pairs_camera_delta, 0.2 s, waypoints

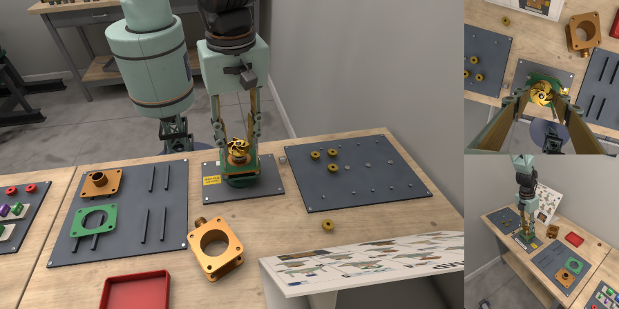R 15 -32 634, 7 71 70, -97 22 -13, 56. Camera 563, -7 -70 -71

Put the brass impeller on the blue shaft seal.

position x=+1 y=+7 z=+7 rotation rx=-0.1 ry=-1.4 rz=-1.4 grip=-10
